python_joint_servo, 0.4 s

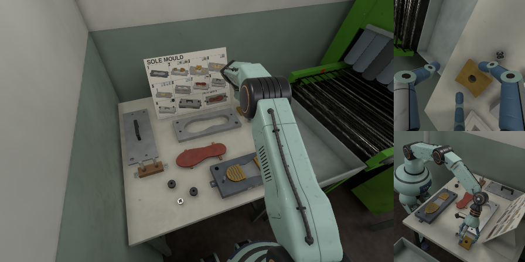R joints 14 59 51 -37 60 -84, 635 -308 911, -1 -56 -83, 3 83 -56, 83, tips 0 -50 147, 43 24 146, -42 25 146. Torso joints 279. Base. Head -19 50. Camera 46 185 1526, 61 -21 -76, -32 -95 0
arm.servo_j([0.251, 1.022, 0.893, -0.638, 1.047, -1.467])
arm.gripper.move(0.083)
arm.move_thumb(0.000, -0.050, 0.147)
arm.move_index(0.043, 0.024, 0.146)
arm.move_middle(-0.042, 0.025, 0.146)
torso.move(0.279)
base.move(0.000, 0.000, 0.000)
head.move(-0.325, 0.869)

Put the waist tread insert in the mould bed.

arm.servo_j([0.250, 1.037, 0.881, -0.642, 1.042, -1.460])
